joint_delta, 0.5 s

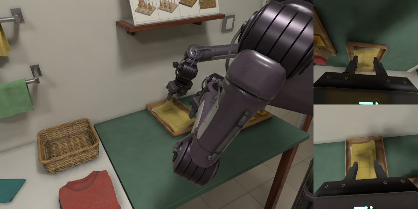R joints 38 37 -56 96 -63 -68 -41, 541 -197 120, 49 -23 -84, -44 -90 0, 45. L joints 20 13 -72 105 -3 -79 52, 373 -115 121, 45 -21 -87, 43 90 1, 45. Torso joints 847. Base. Camera 17 622 648, 53 -68 -51, -80 -59 -4

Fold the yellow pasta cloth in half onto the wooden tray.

R467441551514399432565540 L487558523573385491597542 B500500500
